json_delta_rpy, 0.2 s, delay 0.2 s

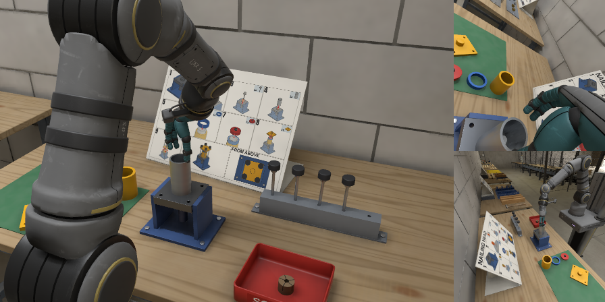R 493 115 199, -2 1 -100, 61 80 0, 53, tips 13 6 105, 20 72 106, 6 72 106. Base. Camera -177 -264 605, 82 33 -47, 38 -92 0

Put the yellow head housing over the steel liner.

{"arm": {"position": {"x": 0.7, "y": 3.2, "z": 0.3}, "rotation": {"roll": -0.1, "pitch": -0.2, "yaw": 0.3}, "grip": 0.78, "thumb": {"thumb_x": 0.2, "thumb_y": -6.2, "thumb_z": 0.0}, "index": {"index_x": 0.0, "index_y": 6.5, "index_z": 0.0}, "middle": {"middle_x": 0.0, "middle_y": 6.3, "middle_z": 0.0}}}
